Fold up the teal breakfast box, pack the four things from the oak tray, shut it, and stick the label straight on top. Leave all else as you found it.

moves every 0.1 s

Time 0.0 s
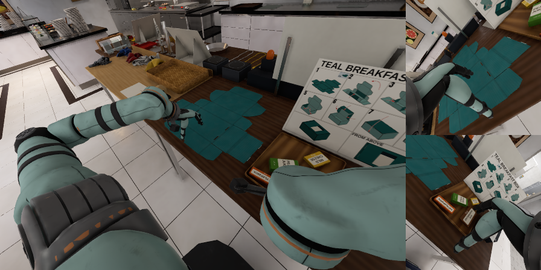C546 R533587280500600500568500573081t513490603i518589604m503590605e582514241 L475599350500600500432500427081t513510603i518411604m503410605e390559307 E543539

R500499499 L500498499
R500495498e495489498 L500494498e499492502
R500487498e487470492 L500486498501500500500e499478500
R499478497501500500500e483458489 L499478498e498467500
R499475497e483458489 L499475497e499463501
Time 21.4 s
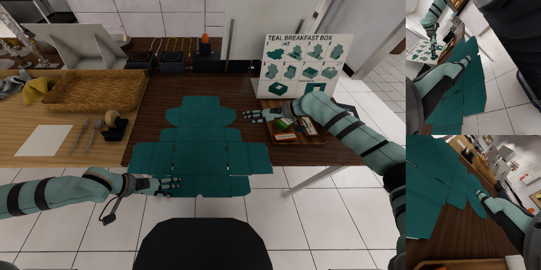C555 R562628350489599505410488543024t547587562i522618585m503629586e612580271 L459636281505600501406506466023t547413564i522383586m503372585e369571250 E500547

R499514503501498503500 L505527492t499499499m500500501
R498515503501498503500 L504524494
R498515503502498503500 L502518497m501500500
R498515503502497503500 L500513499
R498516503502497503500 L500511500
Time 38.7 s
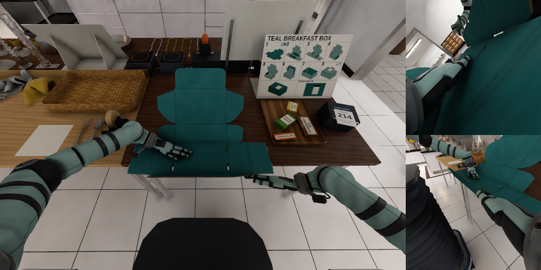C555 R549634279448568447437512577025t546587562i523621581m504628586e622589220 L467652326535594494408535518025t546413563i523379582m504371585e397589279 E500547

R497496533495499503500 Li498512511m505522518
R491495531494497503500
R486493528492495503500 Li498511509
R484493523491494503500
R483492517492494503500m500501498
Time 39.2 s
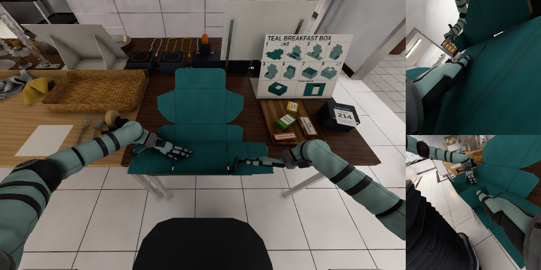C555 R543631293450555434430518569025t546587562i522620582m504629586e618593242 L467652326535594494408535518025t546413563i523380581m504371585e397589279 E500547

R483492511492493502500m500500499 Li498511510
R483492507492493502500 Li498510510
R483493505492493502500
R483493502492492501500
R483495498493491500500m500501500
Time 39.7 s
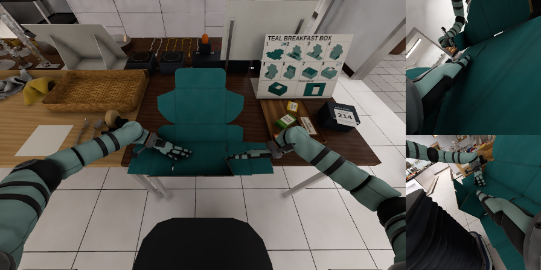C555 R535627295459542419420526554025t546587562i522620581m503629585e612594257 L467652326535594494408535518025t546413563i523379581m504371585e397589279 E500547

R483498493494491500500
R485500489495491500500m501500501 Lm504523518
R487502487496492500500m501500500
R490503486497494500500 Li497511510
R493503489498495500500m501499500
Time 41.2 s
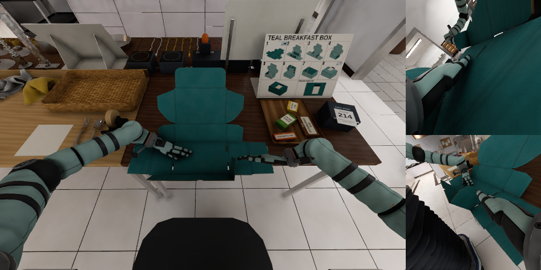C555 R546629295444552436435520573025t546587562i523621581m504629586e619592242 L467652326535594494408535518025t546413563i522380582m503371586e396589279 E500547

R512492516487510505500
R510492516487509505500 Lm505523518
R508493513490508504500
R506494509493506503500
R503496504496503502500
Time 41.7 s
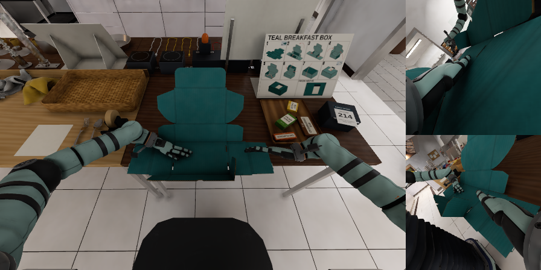C555 R551625301431535437444529577025t546587562i523621581m504629586e619591244 L467652325535594494408535518025t546413563i523380582m504371585e396589279 E500547

R500498501
hold
Li498510509
R499499502499500499500
R500497512496502498500
R502495523493505497500
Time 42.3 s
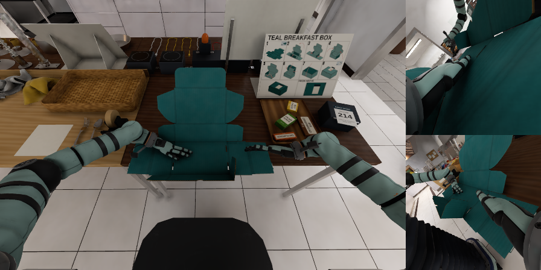C555 R551625304430533437445532577025t546587562i523621581m504629586e619590246 L467652326535594494408535518025t546413563i523380582m504371586e396589279 E500547

R503492535490507496500
R503491544488509494500
R500493548488508494500
R495495549491506495500 Li497509509
R487499544494503496500
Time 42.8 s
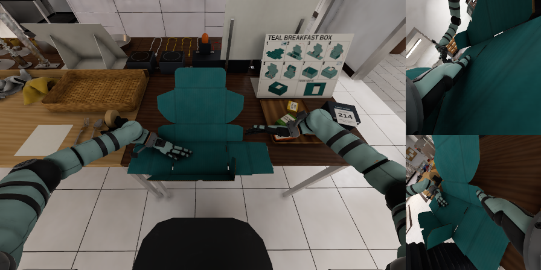C555 R552622327425527440458552575025t546587562i523621581m504629586e613586266 L467652325535594494408535518025t546413563i523380582m504371585e396589279 E500547

R480504535497500497500
R477507515500498499500
R479506494502497501500
R491502478502498503500
R504497470502499504500
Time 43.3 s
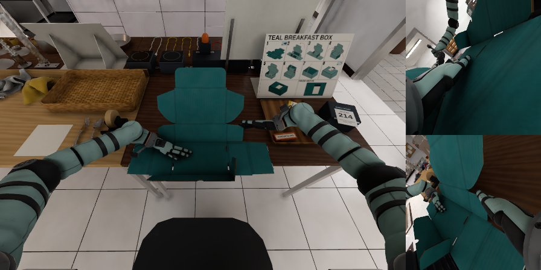C555 R543624331427525437456553573025t546587562i523621581m504629585e606588272 L467652325535594494408535518025t546413563i522379581m504371585e397589278 E500547

R507495467502500505500 Lm504524519
R503495467502500506500
R496495468503500507500i500499501 Li498509509
R490495469503500507500
R482494474502499507500
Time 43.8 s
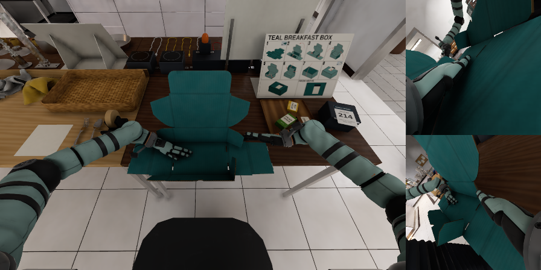C555 R543622314424521439451544576025t546587562i522622580m504629585e615591255 L467652325535594494408535518025t546413563i522379581m504371585e396589279 E500547

R474495480502498506500i500498503
R469496491501497504500
R467497501500496502500i501498503
R468501509500496501500i501499501 Li498509508
R472505514m500499501
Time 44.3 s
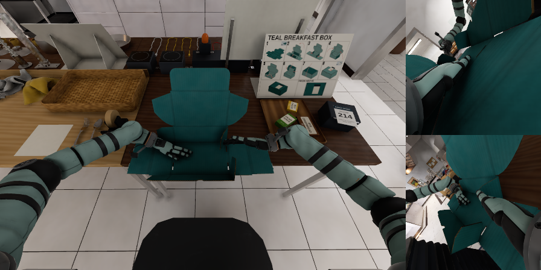C555 R528621311426517435445539574025t546587562i523620583m504629585e609596258 L467652325535594494408535518025t546413563i522380581m504371585e397589279 E500547

R478508516i500501499m500499501
R485510515m500499501
R489510515m500499501 Li498510509
R492507511 Lm505525519
R501498498m500500501
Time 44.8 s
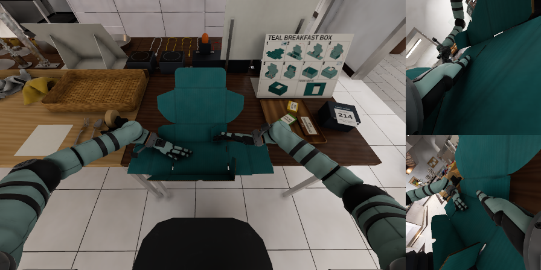C555 R520626319426517435444539573024t546587562i523621581m504627587e600600266 L467652325535594494408535518025t546413563i522380581m504371585e397589279 E500547

R512488485 Li498510510
R525485477500501500500m499501499
R535487477500502500500m499501499
R542494484501503499500m499502498 Li498509509
R544499491502502497500m500501499 Lm504525518
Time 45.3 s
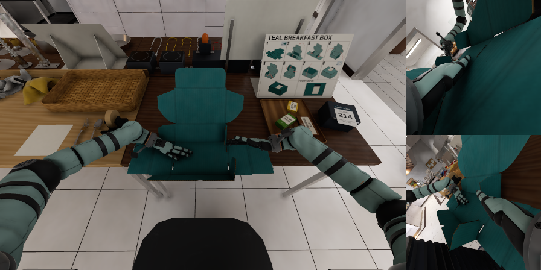C555 R534621309424519438447539576025t546587562i523621582m503629586e613595254 L467652325535594494408535518025t546413563i522380582m504371586e396589279 E500547

R538500488508499497500
R531500482514496497500
R526500481517495497500
R521498483517495498500 Lm504525519
R512495492517495500500
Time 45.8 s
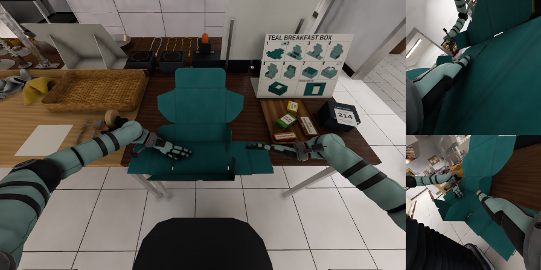C555 R552622301429539442446522581025t546587562i523621582m503629586e621590240 L467652326535594494408535518024t546413563i522380582m504372586e396589279 E500547

R503492501517495501500
R499491505518495502500 Li498509508
R498490506518496502500
R497490506517496502500
R497490506517496502500
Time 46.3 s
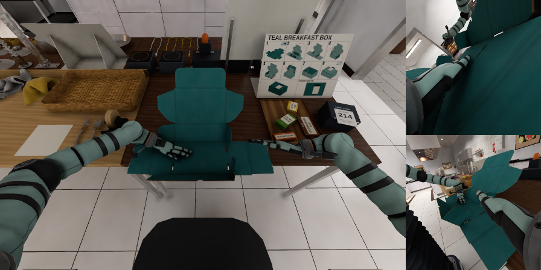C555 R553618303432555452439492579025t546587562i523621582m503629586e619593238 L467652326535594494408535518024t546413563i522380581m504371585e397589279 E500547

R497490506518496502500 Li498509509
R497490506518495501500e491511500
R498490506517495501500
R498491506517496502500 Li498509509
R497491506517496502500
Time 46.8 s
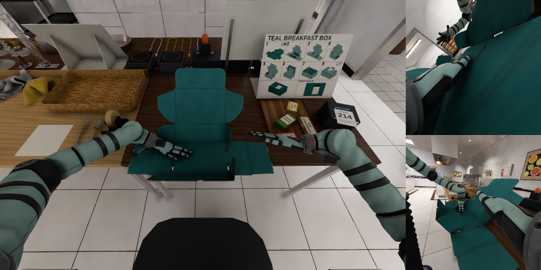C555 R552614307433567467433466566025t546587562i523621582m503629586e615598238 L467652326535594494408535518025t546413563i522380581m504371585e397589279 E500547

R497491506517496502500
R498491506518496502500
R498491506518496502500 Lm504525520
R498490506518496502500
R497491506517496502500
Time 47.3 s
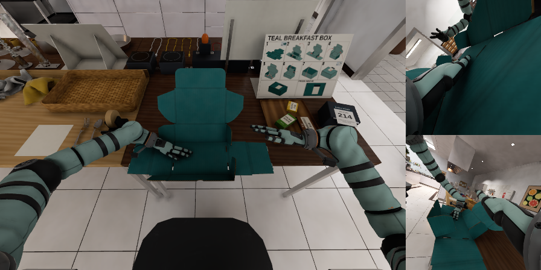C555 R551609311433573486430444545025t546587562i523621582m503629586e610603239 L467652326535594494408535518025t546413563i522380581m504371585e397589279 E500547

R497491506517495501500
R498491506518495501500 Lm505525519
R498491506517496502500 Lm505526520
R498492505516496502500 Lm505525519
R498493504514497501500
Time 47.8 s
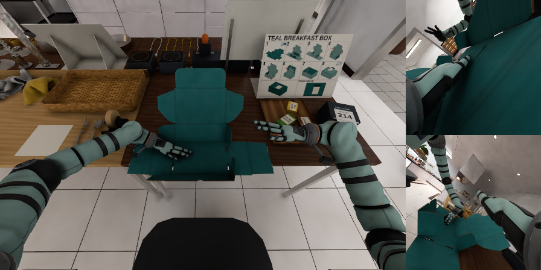C555 R550605315431572504429431518025t546587562i523621582m503629586e606606242 L467652326535594494408535518025t546413563i522380581m504371586e397589279 E500547

R499495503510498501500
R499497502505499501500
hold
Li498508508
hold
Ri500501498 Lm504524518
Rt509493504i499497503m500498502
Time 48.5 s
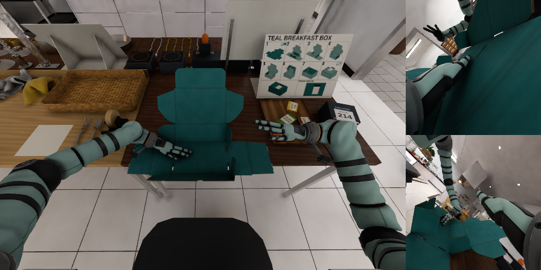C555 R550604316430571510430429510025t546587562i523621582m503629586e605607243 L467652326535594494408535518025t546413563i522380581m504371586e397589279 E500547

Rt519472517i497487512m500492507
Rt512447532i496479517m500479515 Lm504525519
Rt485427538i497479515m500468516
Rt452425527i498482510m500469512
Rt456448513i499489505
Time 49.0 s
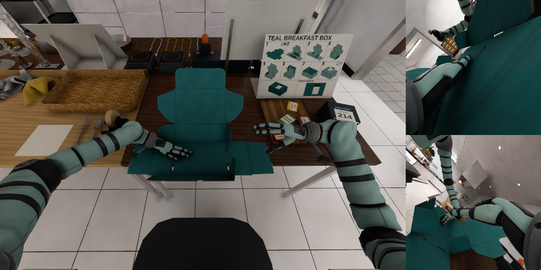C555 R550604316430571510430429510066t546519603i519595602m503598604e605607243 L467652326535594494408535518025t546413563i522379581m504371585e397589279 E500547

Rt468471500
hold
R498499500500500499500t493495498 L497508497
R490498500500499495500 L497498497501500508500
R481498501500498491500 L497486497500499509500
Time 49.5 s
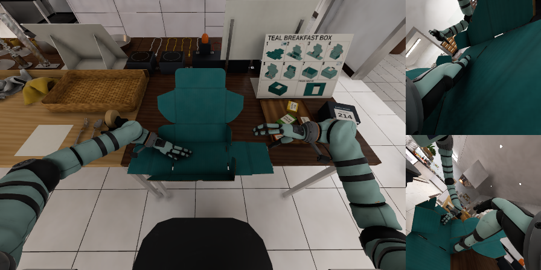C555 R548604316432573509428432510081t513490603i518589604m503590605e605607244 L467651325533594494407534517022t546413563i522382584m504374588e395588279 E500547

R472497501499497487500 L495480496498497509500i498507506
R466497501499496484500t501500500 L493479494496495508500i500499498m503520512
R465497500499496482500t501500500e497489531 L490483491493491507500i501494495m501512507
R465497500499496482500t500499500e494488535 L488487488490488506500i502493493m501504502
R463499501499496482500t499500500e490486538 L488489487488486505500i502495495m497484490
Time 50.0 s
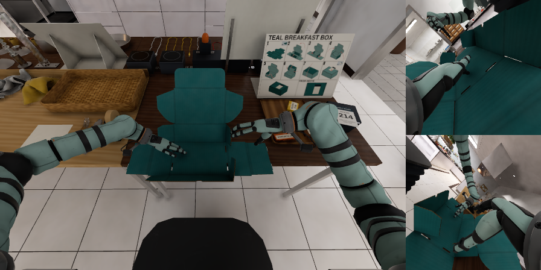C555 R532604316456590503410456505081t513489603i518589604m503589606e605601257 L463641321523597488403523501011t546413563i521381584m508396605e387578277 E500547

R462501501499497482500e486485540 L488490487487486504500i501498497m496481487
R460503501499497483500e480485540 L487490487488486504500m496483488
R458507501499498483500e474487540 L487490487488487504500m498491493
R459513501500498483500e469491535 L487489487487487504500m499492493
R463521501501498485500 L488490486487486504500m500495494
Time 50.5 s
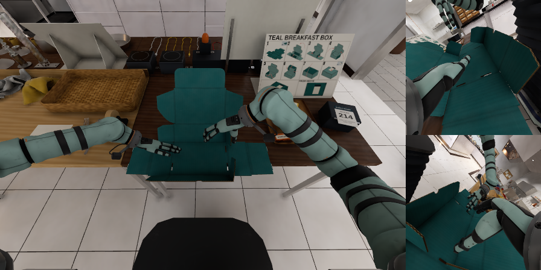C555 R512608318488599500401488501081t512490603i518589604m503589606e593594279 L456636314520593471405512471022t546413563i522382584m504374590e380568273 E500547

R474533500501499491500 L488490486488486505500e491480495
R485544498 L488490487488487505500e492480495
R493544498 L488490488488487504500m500501500e492483493
R498538498 L489490489487487503500m500501500
R500534499 L492490494486487502500m500497496
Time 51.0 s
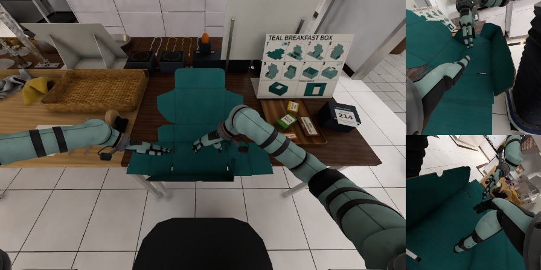C555 R503629318496600500400496500081t512490603i518589604m503589606e583602276 L449631307523586455416495447021t546412563i522382584m504375591e375558269 E500547

R500530499 L495491500486487501500
R500522499 L496492504486487501500
R501514499 L497492504486487500500
R501507499 L497492504486488500500
L497492504486488500500
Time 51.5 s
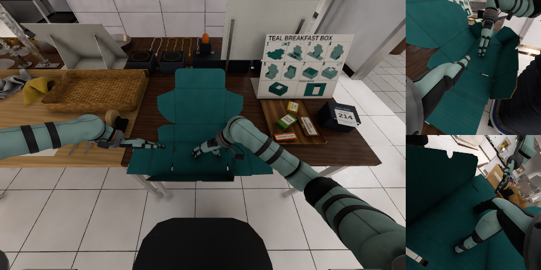C555 R503639318496600501400496500081t512489603i518589604m503589605e581606273 L446627308535573441431477431022t546412563i522382584m504374589e375555270 E500547

L498492505486487500500m500501500
Rt501501500 L497492505486487500500m500497497
Rm501501500 L497492504486488500500
Rt501501501 L497492504487488500500
L498492504487487500500m500500499e499502498
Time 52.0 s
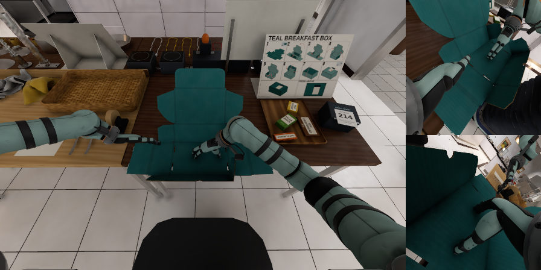C555 R503639319496600501400496500081t512488602i518589604m503589605e581606273 L445622311550556434448458425023t546412563i522382584m504372587e375553270 E500547

Rt502502501 L498492504486487500500m500500499e498505496
L497492504486487500500e498504496
Rt502502500 L497492503487488500500m500501500e498504496
L498493502489490500500m500497496e499502498
Rt502503500m500501501 L499495502492493500500e499503498
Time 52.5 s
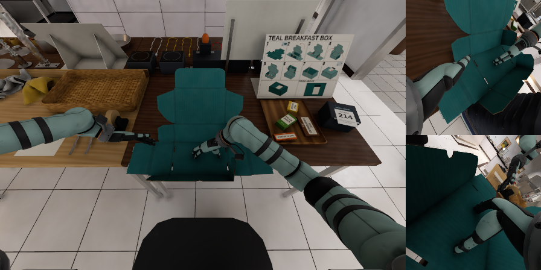C555 R503639319497600501400497500081t512488602i518589604m504590605e581606273 L444619313565539435466439428021t546412563i522381584m504376591e373554268 E500547

L500496501496496500500
Rt502504501
Rt502505501
Rt502506502
Rt502507502
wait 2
Rm500499500
Rt503506501 L500499500
hold
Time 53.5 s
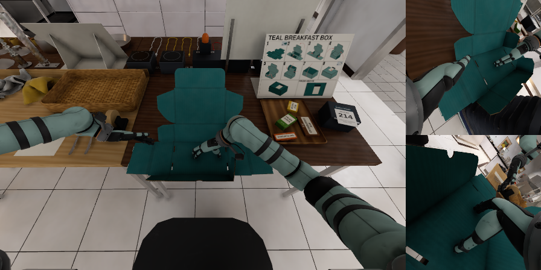C555 R503639319497600501400497500081t513489603i518589604m504590605e581606273 L443618313568537436468437430022t546412563i522381584m504374589e373554267 E500547

Rt502505501m499499501
L501499500
Rm499498501 L498500510499499500500e504509505
L494502524498499499500e509519511
Rt503505501 L495503538499498498500e516529517
L499504548499497497500e524535524
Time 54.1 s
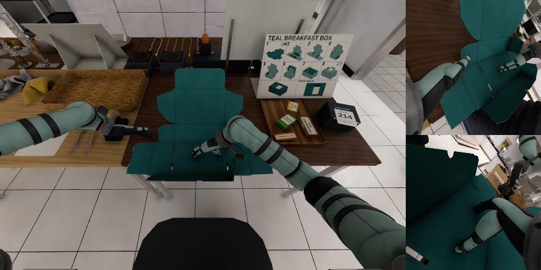C555 R503639319497600501400497499081t512489602i518589604m503590605e581606273 L441619324569534437468436430022t546413563i522381584m504374589e377562272 E500547

L509507543499498497500e530535526
L520510530500501497500e531531523
Rm500498501 L523507510e520523511
L521504491500502500500e505515497
Rm499497500 L511498477500502502500e491505487
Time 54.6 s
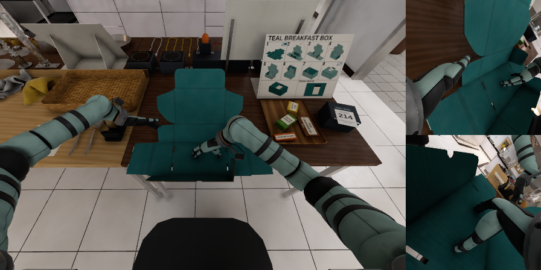C555 R503639318497600501400497499081t513490602i518589604m504591605e581606273 L449623334570530435465436431022t546413563i522381584m504374589e387576279 E500547

L501493469499501503500e481495481
L498490466
Rm499497501 L502490465i500498497
L508491467501501498500
L515492469502501495500i500498497
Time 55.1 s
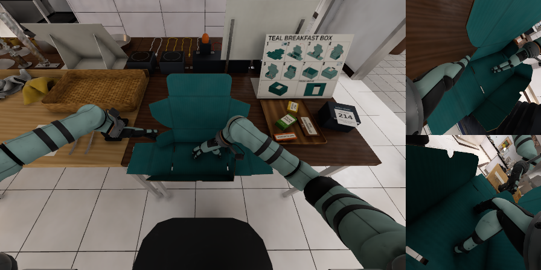C555 R503639319497600501400497499081t513489602i518589604m503590605e581606273 L451619317569532435465436431023t546413563i522380583m504374589e377572267 E500547

Rm500496501 L519494476503501491500i501499497
L520497484504501489500i501499497m500501500
L520500492504502489500i501499497m500497496
L520502499504503489500i502499496m500497496
L523506506504503489500
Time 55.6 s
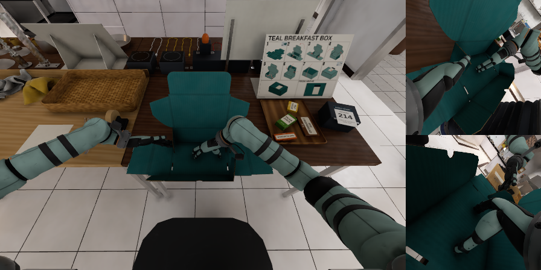C555 R503639319497600501400497499081t513489602i518589604m503590605e581606273 L461618310572524435453449428023t546413563i522379581m504374590e378580262 E500547

Rm499496502 L525509511504503490500i501501499
L522512514503502492500i501500499
L516513515503500495500i500501502m500497496
L511512514502499497500i499501502m500497495
Rm500495501 L509511512501500498500i499501503m499496494
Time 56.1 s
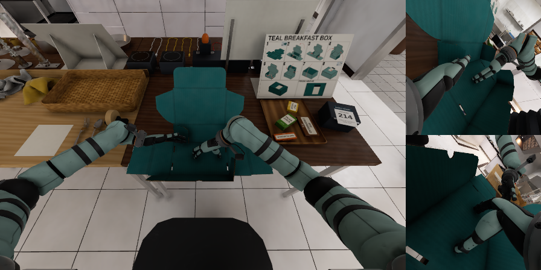C555 R503639319496600501400496499081t513489602i518589604m503590606e581606273 L471624317573518434444460427023t546413563i523380580m504374589e389591268 E500547

L502502502500500500500m499496494
L493489490499499503500i500500501m499496494
L483482481498499506500i500500499m499497494
Rm499495501 L476481478496499509500m500497494
L473484484495498511500i500499499m500497494
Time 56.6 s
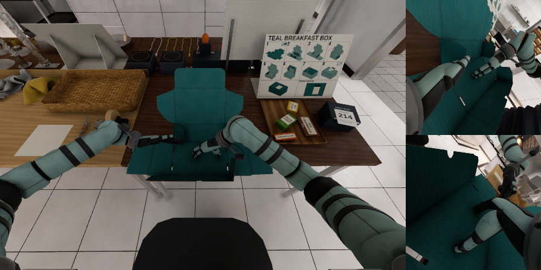C555 R503639319496600501400497499081t513489602i518589604m503590605e581606273 L466620312573521435449454428024t546413563i522380582m503372587e381585264 E500547

L473489492494497513500m500500499
L472495495497500512500
L471500495501503509500
L471505490506506506500m500501500
L472507484510509503500m500501500
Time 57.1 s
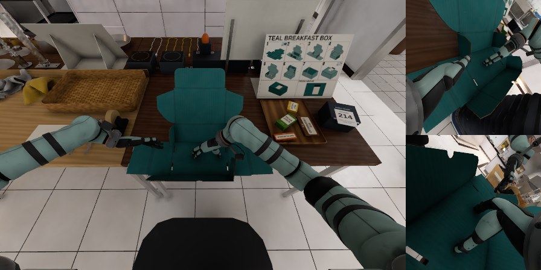C555 R503639319497600501400497499081t513489602i518589604m503590605e581606273 L450619307567535434458445428023t546413563i522379581m503374590e373573259 E500547

L476507483510508501500m500497496
Rm500494500 L482505487508506500500
L491502493505504500500
hold
Rm500495501
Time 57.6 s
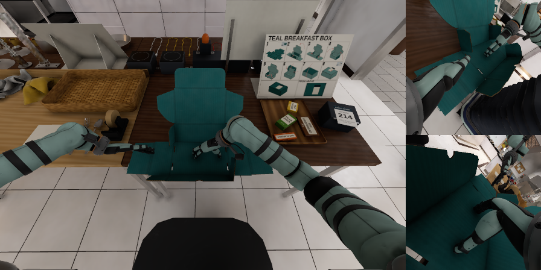C555 R503639319497600501400497499081t513489602i518589604m503589605e581606273 L441622302560544433451454426023t546413563i522379581m503374589e370571252 E500547

L501499500
hold
hold
Rm500495502
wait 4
Rm500496501
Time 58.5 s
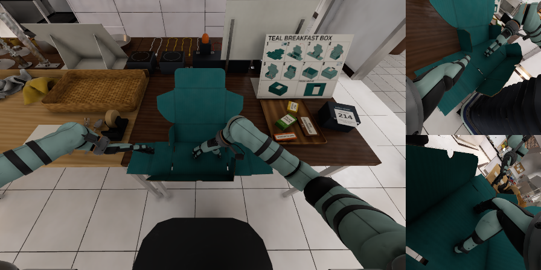C555 R503639319496600501400496499081t513489602i518589604m504589605e581606273 L441622302560543433451454426023t546413563i522379581m503374589e370571253 E500547

L499500494502501500500e498496498
L495503485506503500500
L491506475511505499500
L489508465515506498500
L488510460517506498500
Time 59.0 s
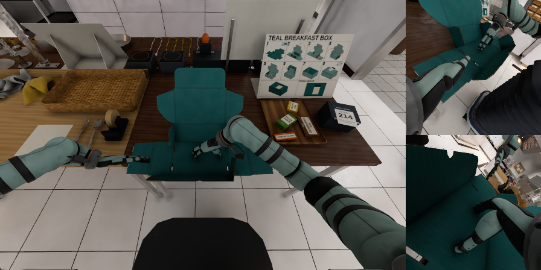C555 R503639319496600501400496499081t513489602i518589604m504589605e581606273 L437626290556555438445469423023t546413563i522379581m503374589e367568243 E500547

Rm499496501 L488511458517507498500
L492511454516507500500
L501511451515505502500
L513512459512503502500
Rm500497501 L525512479506502501500
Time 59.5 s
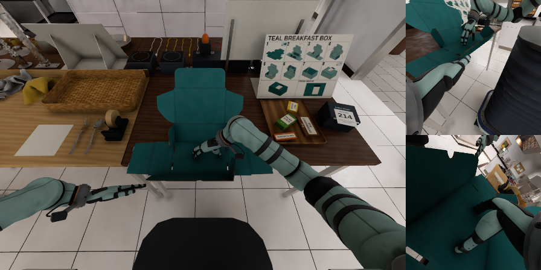C555 R503639319497600501400497499081t512489602i518589604m503589605e581606274 L437634268550571451438490422023t546413563i522379581m503374589e364562223 E500547

L526507501
L514500518498500499500
L504495527496500498500
L500492532496501498500
L502491534495501497500
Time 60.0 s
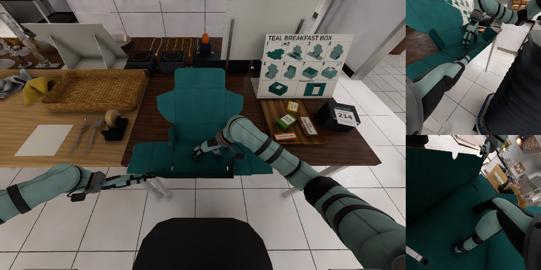C555 R503639319497600501400497499081t513489602i518589604m504589605e581606273 L443633280551567446437488424023t546413563i523380582m503374589e366570231 E500547

L507490533493503496500
L512490530492505496500
L516490524491506497500m500496495
L518490518491506497500
L518490513491507497500m500497496
